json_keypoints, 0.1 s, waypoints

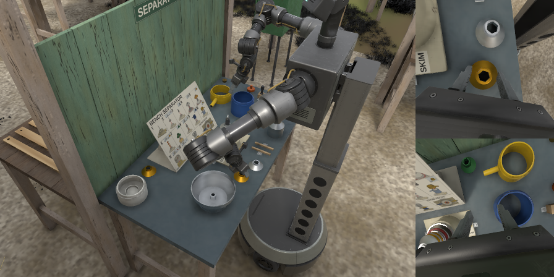R 490 -142 214, 35 1 -94, 1 -100 0, 56. L 229 240 39, -14 -40 -91, -95 32 0, 56. Base. Camera -134 1179 1194, 37 -62 -69, -86 -52 0
{"right": {"points": [448.4, -142.7, 326.2, 489.5, -104.2, 213.6, 490.4, -179.8, 213.5]}, "left": {"points": [246.0, 288.0, 147.7, 193.4, 252.1, 39.1, 265.5, 227.6, 39.0]}, "base": [0.0, 0.0, 0.000]}

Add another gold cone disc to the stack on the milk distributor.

{"right": {"points": [448.3, -142.9, 326.6, 488.9, -104.3, 214.0, 490.6, -179.8, 214.0]}, "left": {"points": [246.2, 287.8, 146.4, 193.7, 251.9, 37.7, 265.9, 227.4, 37.6]}, "base": [0.0, 0.0, -0.001]}
